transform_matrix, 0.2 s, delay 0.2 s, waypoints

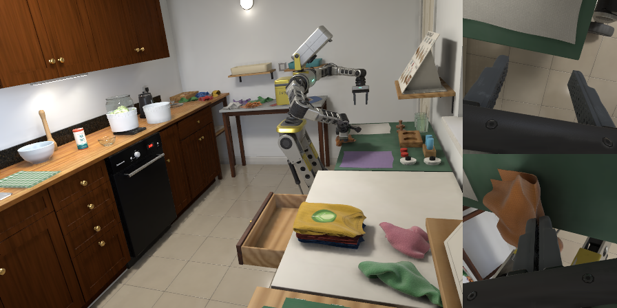R 321 -180 836, -2 67 -74, 2 -74 -67, 2. L 379 304 949, 0 -21 -98, -100 -1 0, 66. Base. Camera 567 -2294 1501, -41 86 -31, 91 39 -14
right matrix: 1.000 0.024 -0.018 0.321 0.030 -0.743 0.668 -0.180 0.003 -0.669 -0.744 0.836; gripper: 0.002
left matrix: 0.007 -1.000 -0.002 0.379 -0.978 -0.006 -0.208 0.304 0.208 0.003 -0.978 0.949; gripper: 0.066
base: 0.000 0.000 0.000

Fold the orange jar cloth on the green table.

right matrix: 1.000 0.024 -0.018 0.322 0.030 -0.739 0.673 -0.193 0.003 -0.673 -0.740 0.830; gripper: 0.000
left matrix: 0.007 -1.000 -0.002 0.379 -0.978 -0.006 -0.208 0.303 0.208 0.003 -0.978 0.949
